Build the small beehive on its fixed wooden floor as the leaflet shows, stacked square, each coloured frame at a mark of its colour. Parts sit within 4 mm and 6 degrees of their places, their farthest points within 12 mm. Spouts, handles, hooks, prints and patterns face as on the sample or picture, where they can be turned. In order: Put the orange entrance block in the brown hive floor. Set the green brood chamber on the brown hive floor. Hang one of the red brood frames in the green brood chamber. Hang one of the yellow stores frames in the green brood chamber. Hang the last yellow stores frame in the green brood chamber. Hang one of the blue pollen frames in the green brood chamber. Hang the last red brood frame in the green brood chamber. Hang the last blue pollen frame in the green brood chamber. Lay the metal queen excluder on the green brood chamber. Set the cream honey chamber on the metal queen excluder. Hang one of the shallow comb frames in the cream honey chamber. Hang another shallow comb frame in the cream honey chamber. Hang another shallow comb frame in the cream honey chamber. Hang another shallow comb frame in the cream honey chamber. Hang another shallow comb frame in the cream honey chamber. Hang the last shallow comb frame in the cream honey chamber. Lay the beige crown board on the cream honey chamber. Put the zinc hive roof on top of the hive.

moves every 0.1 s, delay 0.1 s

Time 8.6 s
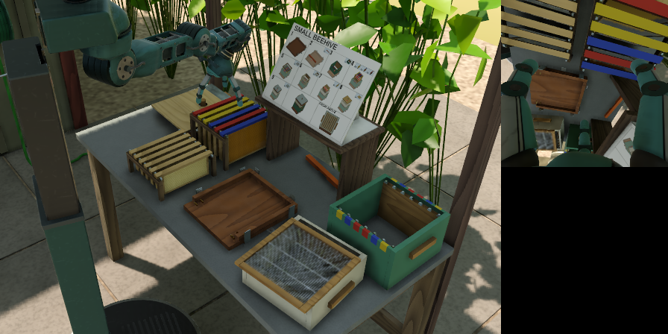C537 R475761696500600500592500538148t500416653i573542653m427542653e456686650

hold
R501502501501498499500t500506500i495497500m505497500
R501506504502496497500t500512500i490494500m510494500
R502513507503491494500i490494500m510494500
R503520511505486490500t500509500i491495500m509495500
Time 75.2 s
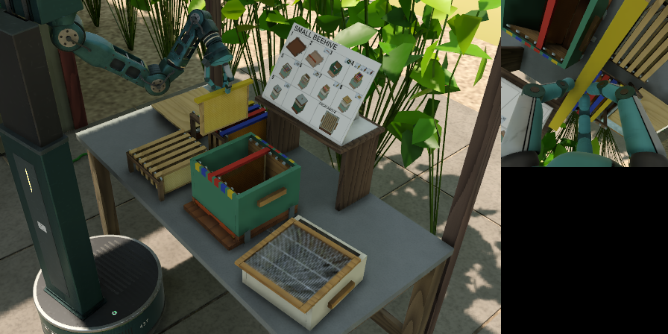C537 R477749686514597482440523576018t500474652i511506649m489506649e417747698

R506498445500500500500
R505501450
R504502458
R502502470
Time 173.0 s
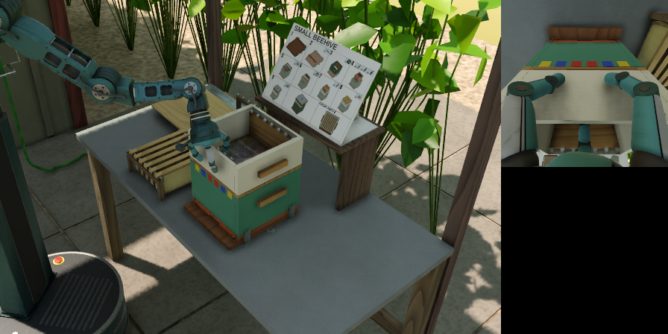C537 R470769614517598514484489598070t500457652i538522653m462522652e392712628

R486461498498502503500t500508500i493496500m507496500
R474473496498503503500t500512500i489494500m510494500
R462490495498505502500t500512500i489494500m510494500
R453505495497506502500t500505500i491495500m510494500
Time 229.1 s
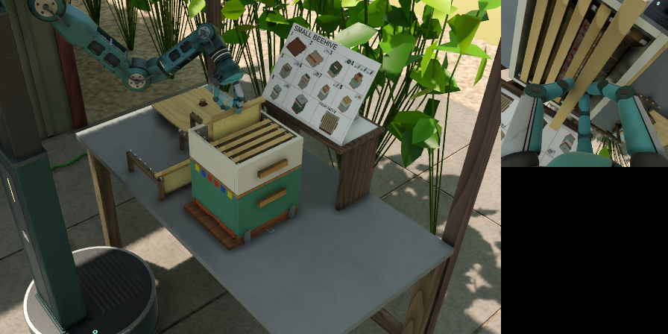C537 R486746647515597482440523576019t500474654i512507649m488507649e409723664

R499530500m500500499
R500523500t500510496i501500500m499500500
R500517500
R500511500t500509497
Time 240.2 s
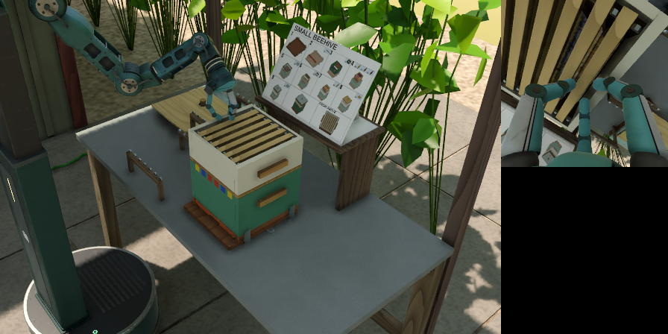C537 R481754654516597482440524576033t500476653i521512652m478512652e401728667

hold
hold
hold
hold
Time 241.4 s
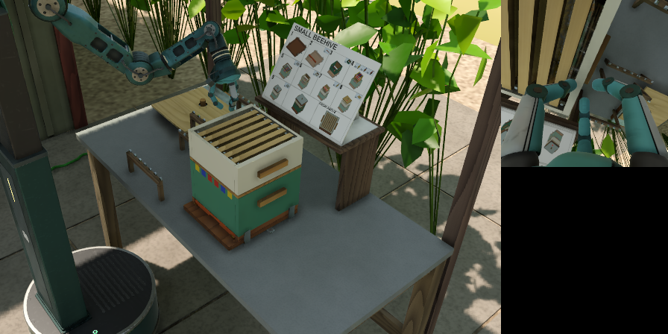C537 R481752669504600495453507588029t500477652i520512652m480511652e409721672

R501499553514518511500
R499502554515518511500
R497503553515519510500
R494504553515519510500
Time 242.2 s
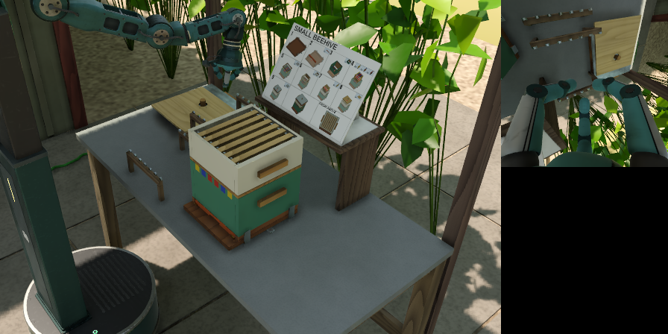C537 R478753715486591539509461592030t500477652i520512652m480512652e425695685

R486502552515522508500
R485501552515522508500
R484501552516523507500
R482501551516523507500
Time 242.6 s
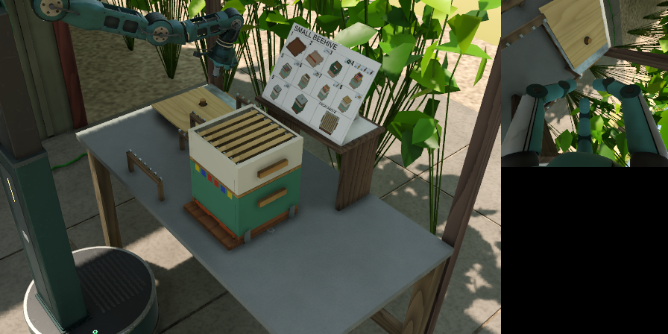C537 R472753738492579561541447574030t500477652i520512652m480512652e424695688

R479500550516524506500
R477499550517524505500
R475498549517524505500
R474497547516524505500
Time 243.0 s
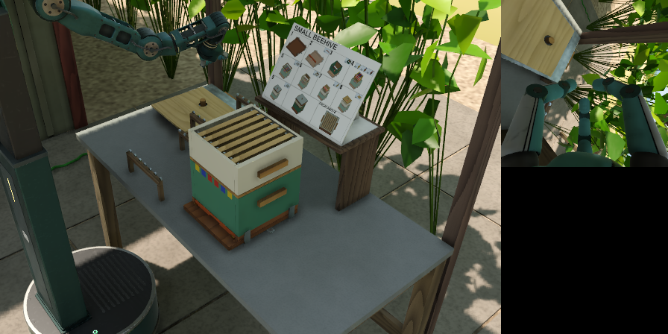C537 R464753759510563577565438543030t500477652i520512652m480512652e414709690

R473497547516525505500
R472497547516526505500
R473497548516527504500
R473496547516527504500
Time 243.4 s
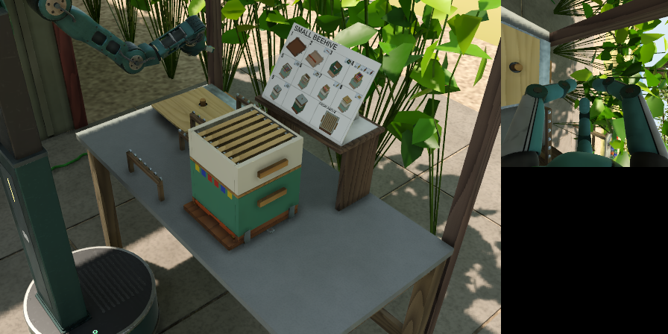C537 R454751779535547581578438503030t500477652i520512652m480512652e399722692

R472496546516526504500
R474496540515523504500
R477496534514519503500
R483496523510514502500
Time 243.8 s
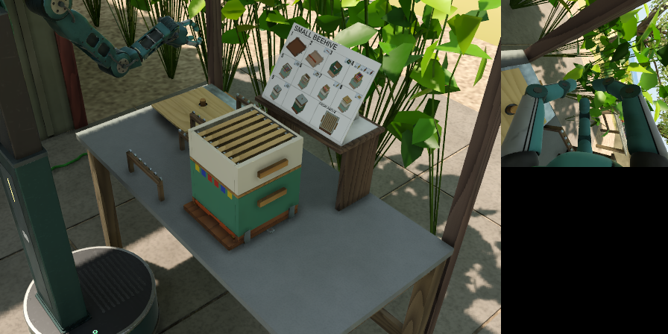C537 R444749797560534573576446463030t500477652i520512652m480512652e384728696

R489497514507508501500
R495498506504504500500
hold
hold
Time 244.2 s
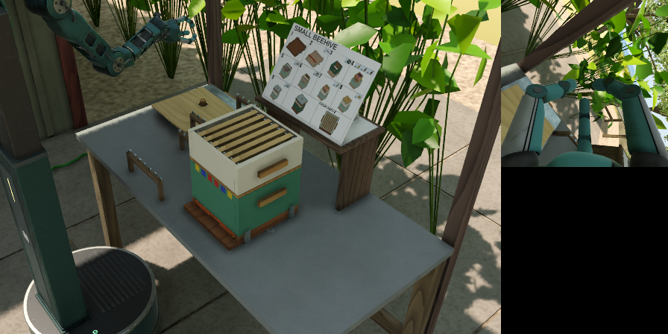C537 R440748802567528568571451450030t500477653i520512652m480512652e379729699

hold
hold
hold
B493500498
B481500495
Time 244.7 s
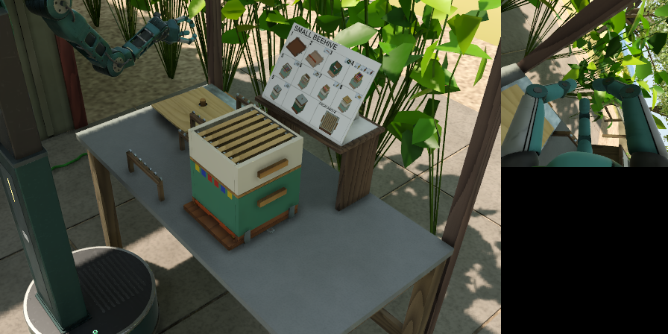C537 R440748802567528568571451450030t500477653i520512652m480512652e379729698

B467500491
B455500488
B445501486
B438501484
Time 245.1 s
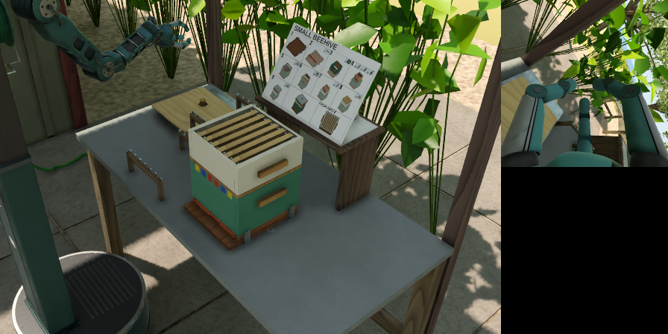C537 R433748791569529567570451448030t500477653i520512652m480512652e371729690

B435501484
B435501484
B437501484
B444501486
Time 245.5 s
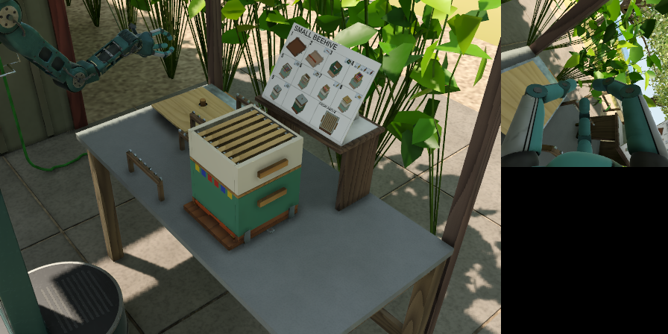C537 R419747769572528563568451445030t500477653i520512652m480512652e352729672

B452501489
R501501501 B464500491
B477500495
hold
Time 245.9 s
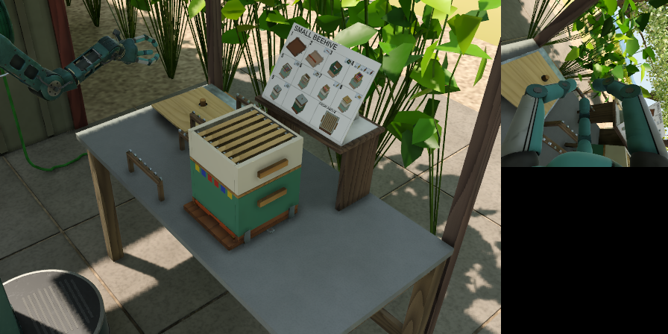C537 R407747755574528561566451443030t500477653i520512652m480512652e337729659

hold
hold
hold
hold
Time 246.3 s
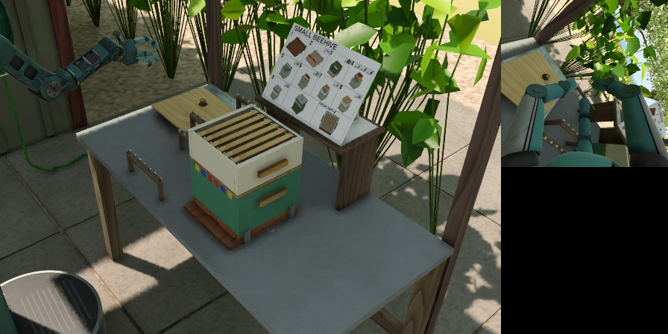C537 R408748755574529561566451443030t500477653i520512652m480512652e336729658

hold
hold
hold
hold
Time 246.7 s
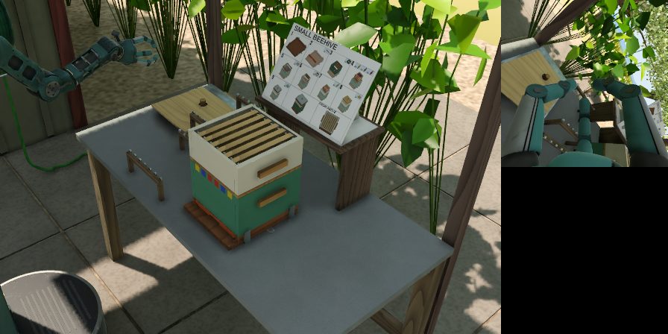C537 R407747754574528561566451443030t500477653i520512652m480512652e336729658

hold
R500502500
R499505499e500506500
R499509499e500512500
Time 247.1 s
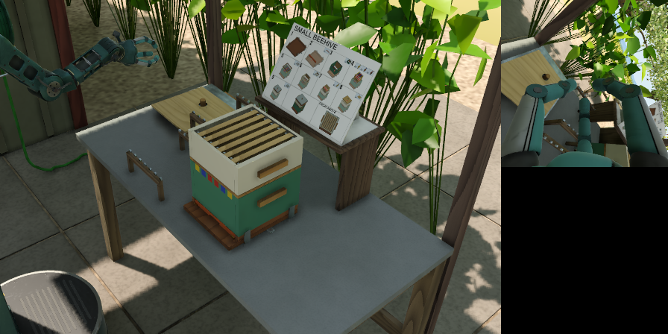C537 R408748754574528561566451443030t500477653i520512652m480512652e336729658

R500514500e500516500
R501518501e500518500
R501522501e500521500
R500526500e500523500
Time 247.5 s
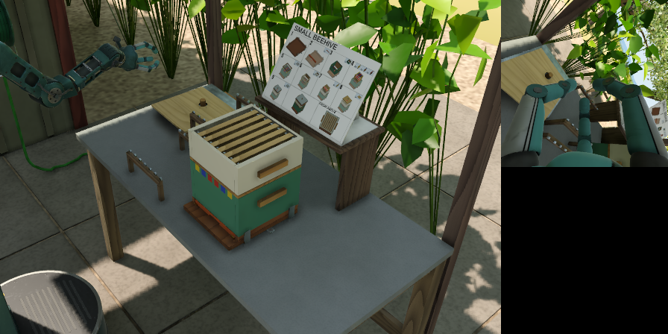C537 R408755754574528561566451443030t500477653i520512652m480512652e336735658

R500528500e500523499
R499525499e500523500
R500523500e500522500
R500522500e500522500
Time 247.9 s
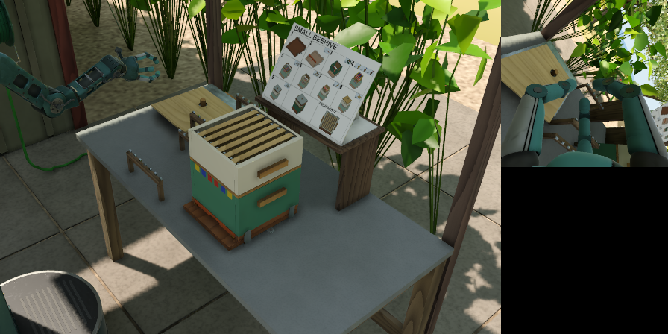C537 R407765754574528561566451443030t500477653i520512652m480512652e335745658

R500522500e500522500
R500520500e500522500
R500521500e500522500
R500522500e500522500
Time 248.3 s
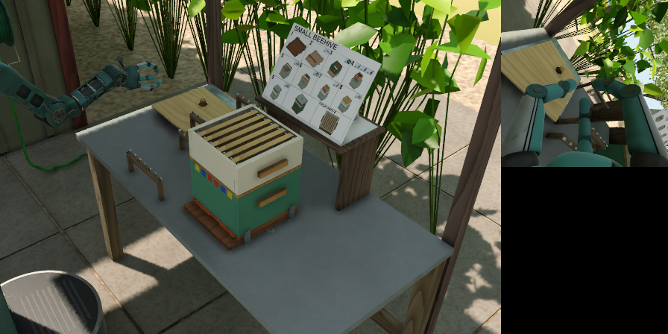C537 R407775754574528561566451443030t500477653i520512652m480512652e335754658

R500522500e500522500
R500522500e500522500
R500521500e500522500
R500521500e500522500
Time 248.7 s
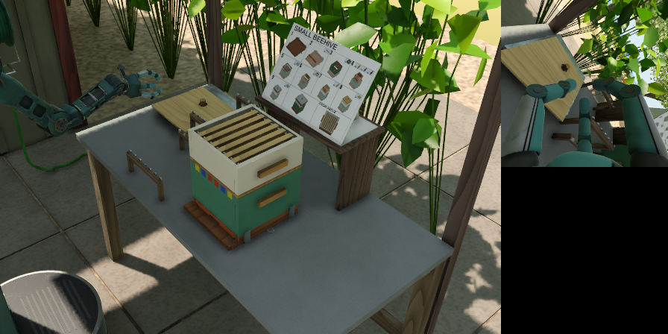C537 R407784754574528561566451443030t500477653i520512652m480512652e335763658

R500522500e500522500
R500522500e500522500
R500523500e500522500
R500521500e500522500
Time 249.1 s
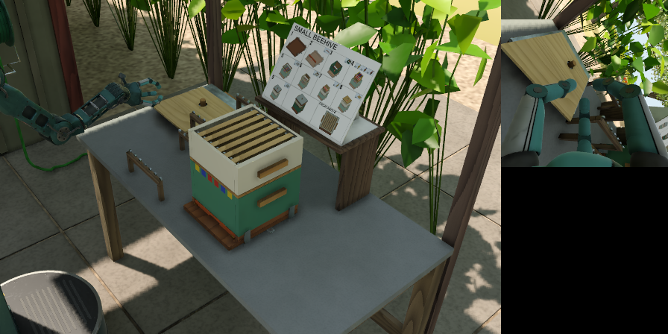C537 R407793754574528561566451443030t500477653i520512652m480512652e335772658

R500522500e500522500
R500522500e500522500
R500521500e500522500
R500522500e500522500
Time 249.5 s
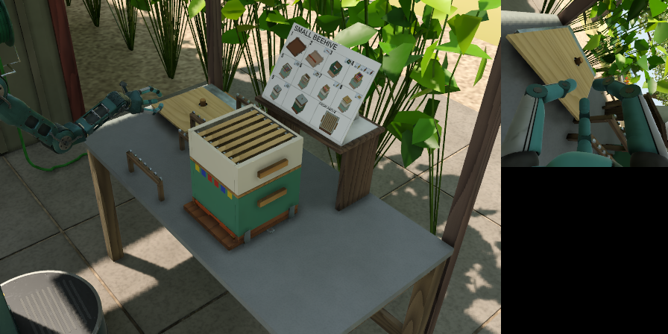C537 R407802755574528561566451443030t500477653i520512652m480512652e335781658

R500522500e500522500
R500522500e500522500
R500521499e500522500
R500521499e500522500
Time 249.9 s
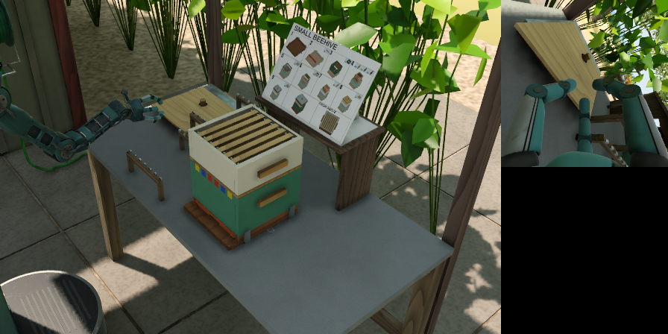C537 R407811755574528561566451443030t500477653i520512652m480512652e335790658

R500522500e500522500
R500522500e500522500
R500521500e500522500
R500519500e500522500
